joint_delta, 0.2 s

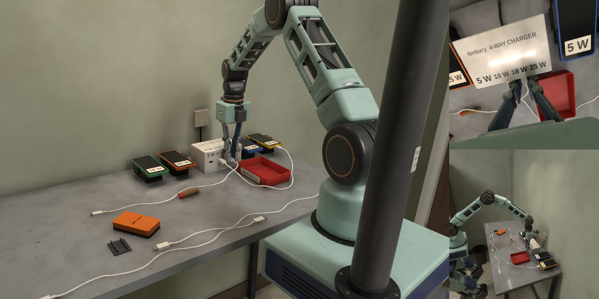R joints 17 45 -2 81 2 53 -15, 584 -185 858, 1 0 -100, -8 -100 0, 15. Torso joints 312. Base. Camera -269 574 1316, 71 -61 -36, -64 -77 3

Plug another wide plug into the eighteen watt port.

R500499500502500499499515 B500500500
